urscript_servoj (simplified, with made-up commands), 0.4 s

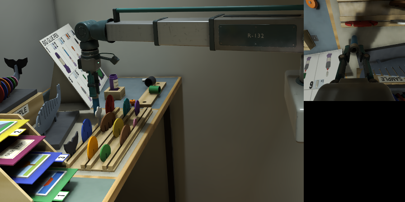R joints 18 90 170 170 0 -89 -18, 814 -241 94, 1 0 -100, 0 100 0, 23. Torso joints 681. Base. Camera 259 1172 540, 22 -92 -32, -98 -21 -7
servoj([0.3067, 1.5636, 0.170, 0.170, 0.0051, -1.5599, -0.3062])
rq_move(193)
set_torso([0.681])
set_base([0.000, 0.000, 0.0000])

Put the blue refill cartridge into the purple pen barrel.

servoj([0.3520, 1.6500, 0.177, 0.177, 0.0049, -1.6458, -0.3064])
rq_move(202)
